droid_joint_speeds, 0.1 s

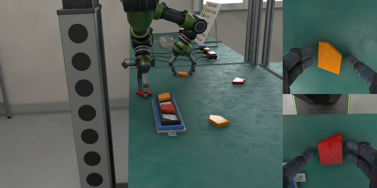R joints -89 -1 71 -3 -108 -5, 90 51 19, 0 2 -100, -8 100 2, 58, tips 0 -38 145, 12 37 147, -12 37 147. L joints 15 -10 79 -12 -106 -19, 287 300 19, 2 0 -100, -100 8 -2, 58, tips 0 38 146, 12 -37 147, -12 -37 147. Torso joints 833. Base. Camera 56 -1111 420, 2 94 -34, 100 -3 -5

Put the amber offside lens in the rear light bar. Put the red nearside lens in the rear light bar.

[0.00, 0.00, 0.00, 0.00, 0.00, 0.00, 0.72, 0.000, 0.040, 0.000, 0.000, -0.042, 0.000, 0.000, -0.042, 0.000, 0.00, 0.00, 0.00, 0.00, 0.00, 0.00, 0.72, 0.000, -0.042, 0.000, 0.000, 0.042, 0.000, 0.000, 0.042, 0.000, 0.000, 0.000, 0.000, 0.00]
